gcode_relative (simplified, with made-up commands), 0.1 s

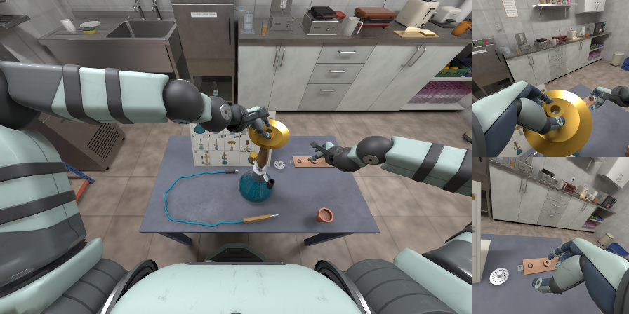R 501 -317 941, 29 30 -91, 73 -68 1, 28, tips 13 11 104, 13 68 105, 5 36 62, -8 34 55. L 453 -95 1124, -11 -65 -75, -99 16 1, 15, tips 12 -20 104, 12 -58 105, 5 -37 53, -8 -36 47. Base. Head 0 55. Camera 127 -1 1459, 57 0 -82, 0 -100 0

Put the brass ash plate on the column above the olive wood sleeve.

T1 G91 G1 X0.0 Y0.0 Z0.0 A0.0 B0.0 C0.0 S27.9
T2 G91 G1 X-0.1 Y-0.3 Z0.0 A0.0 B0.0 C0.0 S0.3
